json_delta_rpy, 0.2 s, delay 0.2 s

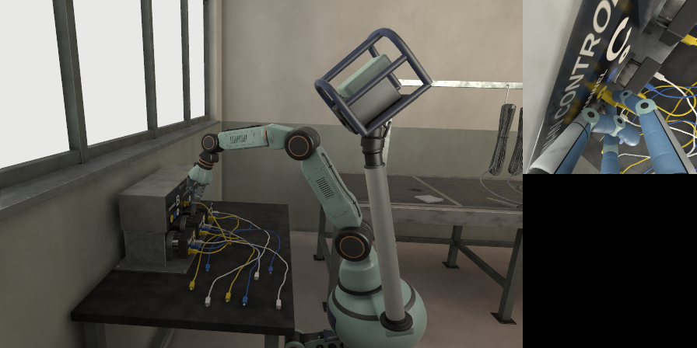R 596 -161 183, 38 0 -92, -92 1 -38, 21, tips 0 29 102, 13 5 149, -10 8 150. Base. Camera 253 1047 599, 5 -97 -24, -100 -6 3

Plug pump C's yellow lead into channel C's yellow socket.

{"arm": {"position": {"x": -0.3, "y": -0.8, "z": 0.1}, "grip": 0.04}}
